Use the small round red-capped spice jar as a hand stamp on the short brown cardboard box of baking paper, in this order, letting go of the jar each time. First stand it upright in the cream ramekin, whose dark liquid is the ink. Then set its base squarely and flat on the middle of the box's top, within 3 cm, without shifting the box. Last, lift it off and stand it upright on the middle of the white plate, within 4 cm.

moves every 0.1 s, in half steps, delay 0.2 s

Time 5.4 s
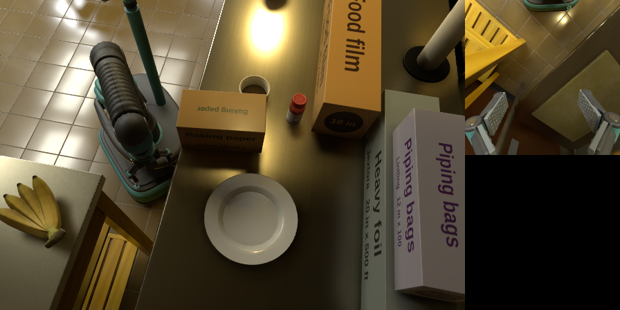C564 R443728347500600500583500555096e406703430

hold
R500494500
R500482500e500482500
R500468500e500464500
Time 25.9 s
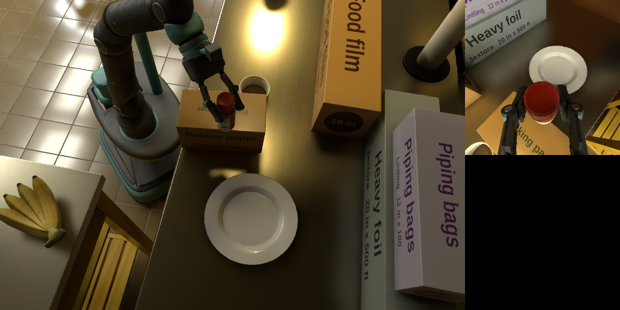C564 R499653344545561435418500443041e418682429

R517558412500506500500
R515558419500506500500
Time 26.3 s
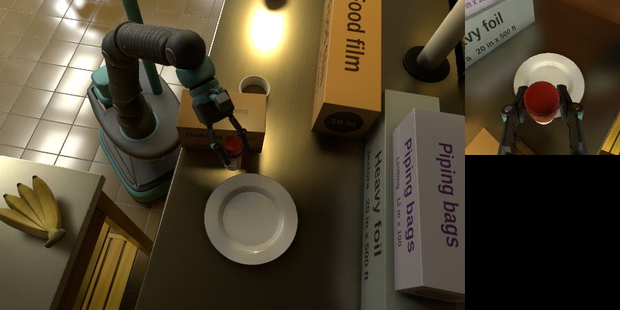C564 R503665324542561432415500448041e423685420

R511544446498502501500
R509536453
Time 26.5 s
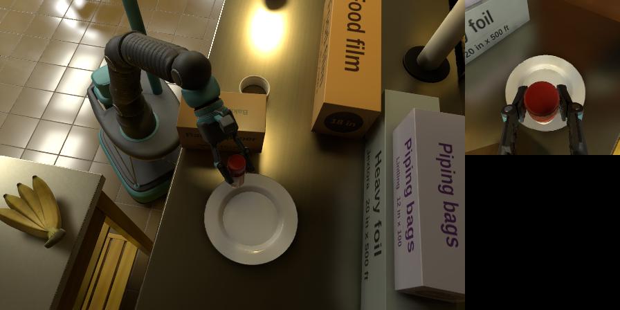C564 R505671317541561432414500449041e425686417

R508530461499502498500
R506522473
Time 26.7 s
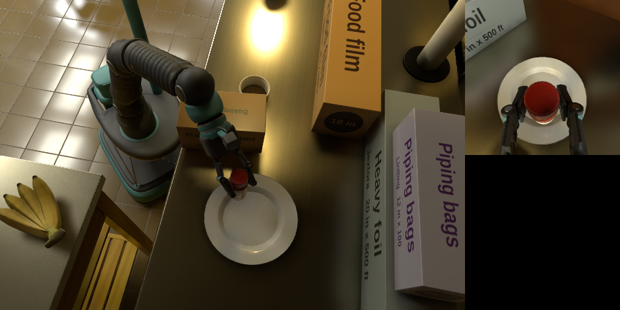C564 R506675312540560431414499449041e426687415

R501508489500502500500
R499502498
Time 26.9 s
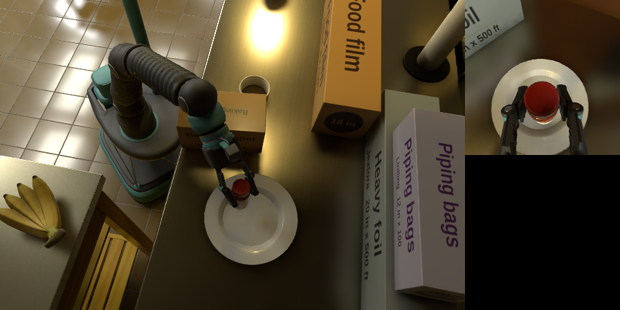C564 R506677309540560431413500450041e427688413

hold
hold
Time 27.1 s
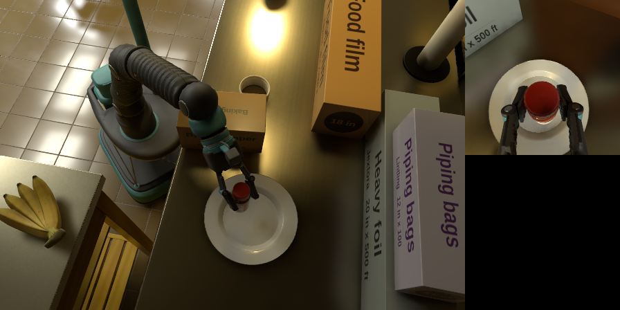C564 R506678308540560431413500450041e427688413

R506512494
R513524487
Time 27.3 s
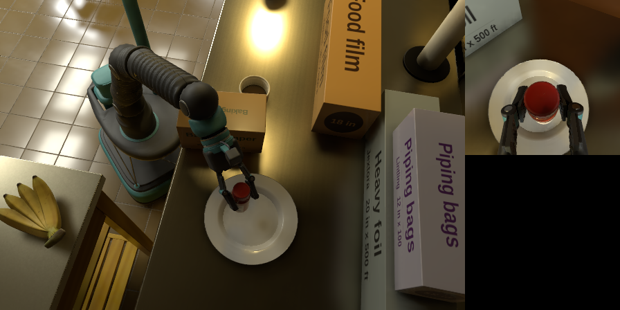C564 R506678308539560431413500450041e427688413

R514532485
R507526489
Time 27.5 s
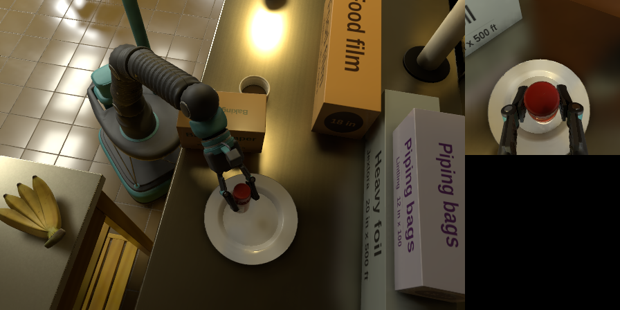C564 R508681307539560431413500450041e428689412

R504524494
R503520497
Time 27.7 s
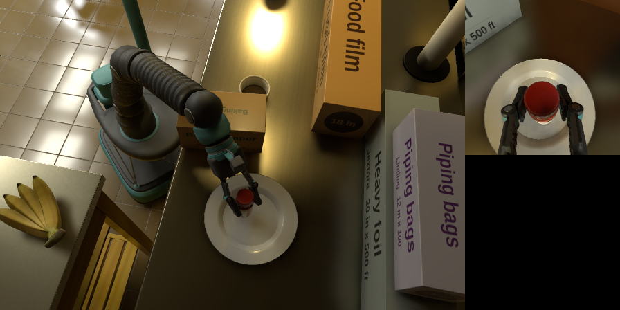C564 R509684306539560431413500450041e428689412

R502516499
R499512498
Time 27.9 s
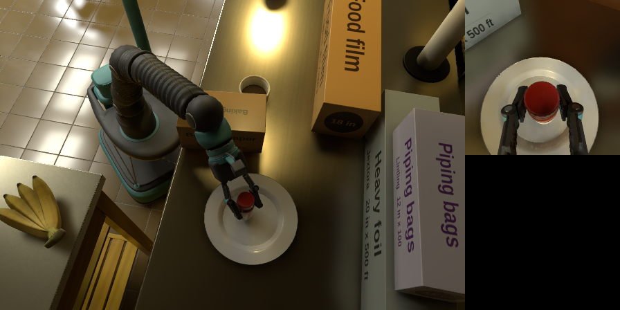C564 R509686305540560431413500450041e428688412

hold
R498502501
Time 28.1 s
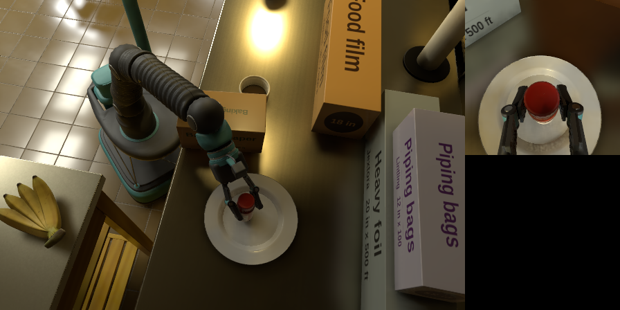C564 R509687305540560431413500450041e427688413

hold
R500502500
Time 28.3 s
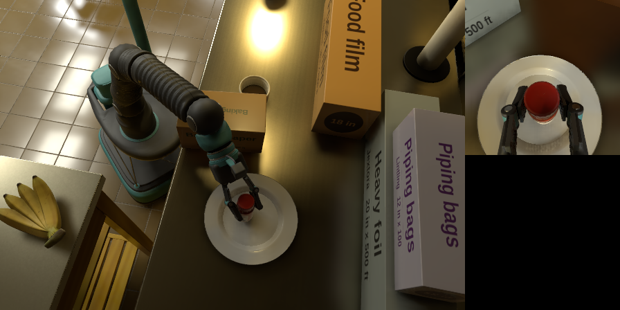C564 R509687305540560431413500450041e427688413

hold
R500502500500500500540
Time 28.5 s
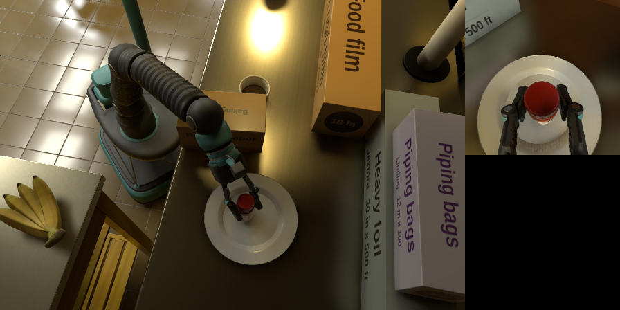C564 R509687305540560431413500450041e427688413

R500502500500500500540
R500502500500500500540
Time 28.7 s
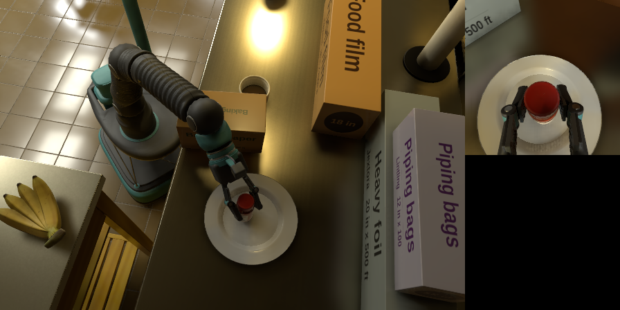C564 R509687305540560431413500450041e427688413

R500502500500500500540
R500500500500500500540
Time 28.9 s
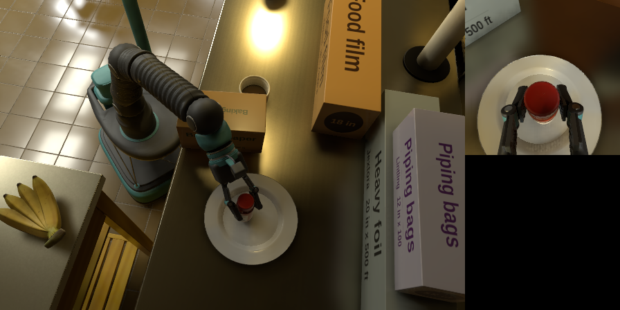C564 R509688305540560431413500450048e427688413

R500500500500500500532
hold
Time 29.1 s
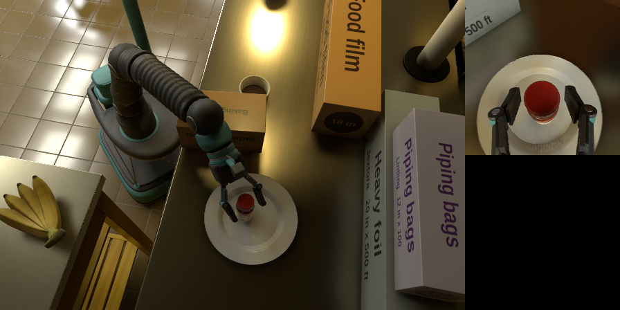C564 R509688305540560431413500450081e427688413

hold
hold
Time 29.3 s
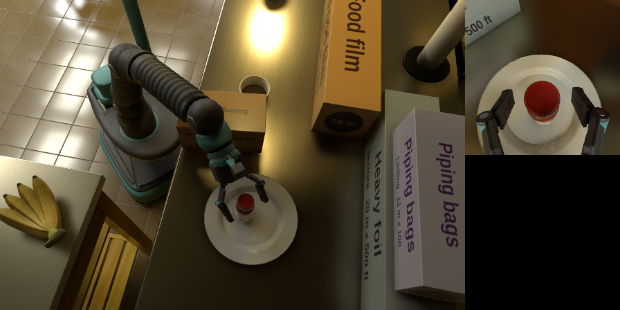C564 R509688305540560431413500450082e427688413

hold
R496492508
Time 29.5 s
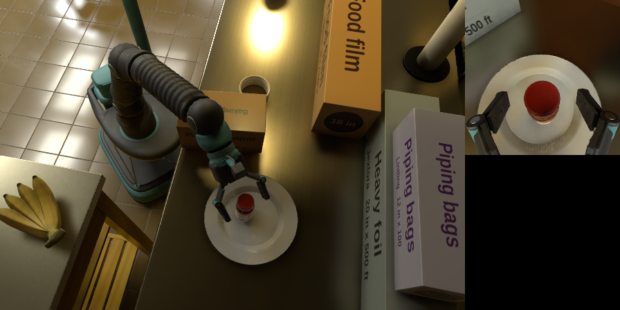C564 R509688305540560431413500450096e427688413

R486478522
R479460537
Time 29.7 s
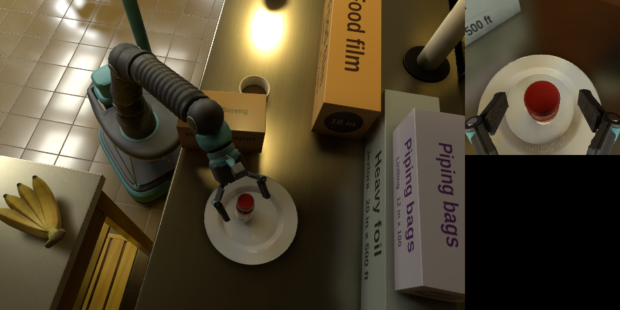C564 R509687306540560431413500450096e427688414

R475450544
R476444546
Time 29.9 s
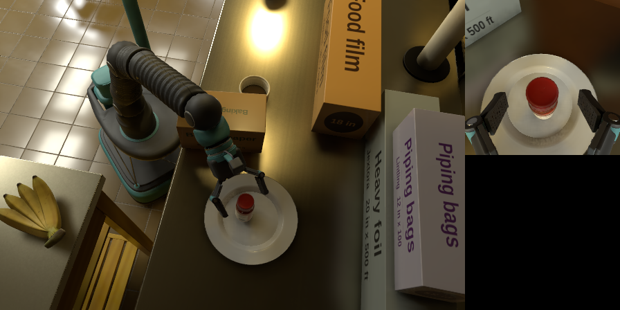C564 R507684309540560431413500450096e425686416

R475440544
R477440539
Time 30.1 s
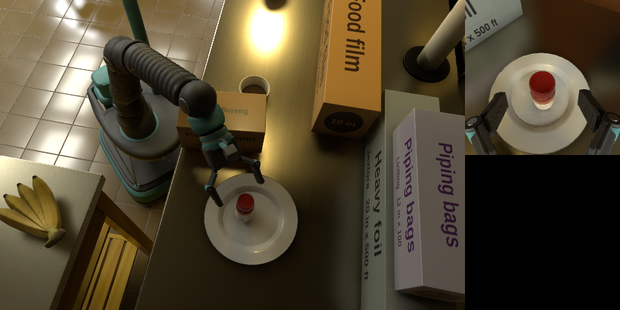C564 R505679313540560430413500450096e424686418

R480442534
R483448531
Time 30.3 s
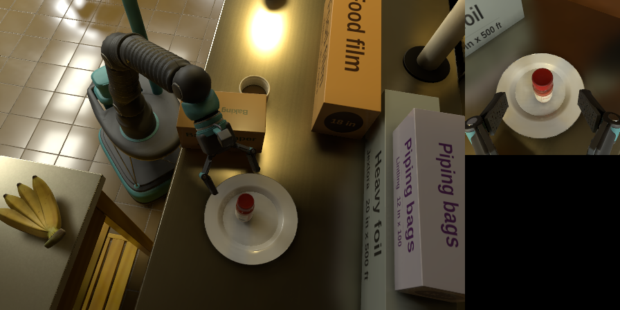C564 R502671319540560430413500450096e422684420

R486452526
R489466518
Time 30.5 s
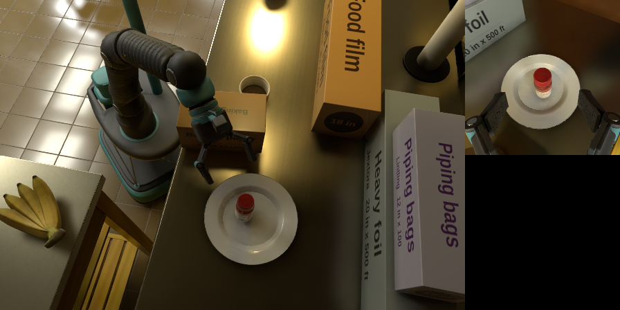C564 R500666322540560431413500450096e422684421

R496484508
R500496500
